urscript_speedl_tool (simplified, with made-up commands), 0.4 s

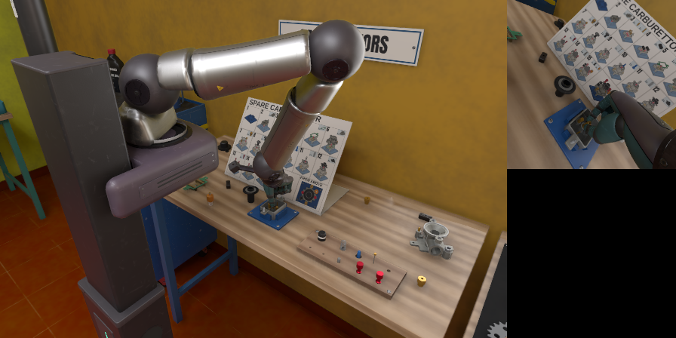R 48 606 885, 1 100 7, 29 -7 96, 0, tips 15 38 124, 16 57 125, 7 45 64, -10 43 56, -22 42 52. Base. Camera 657, -1 48 87, 100 2 0

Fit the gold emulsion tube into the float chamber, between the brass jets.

speedl(in_tool([0.000, 0.000, 0.002, 0.00, 0.00, 0.00]), a=5)
rq_move(255)
set_thumb([-0.001, -0.008, 0.002])
set_index([-0.001, 0.008, 0.002])
set_middle([0.000, 0.000, 0.000])
set_ring([0.000, 0.000, 0.000])
set_little([0.000, 0.000, 0.000])
set_base([0.000, 0.000, 0.000])
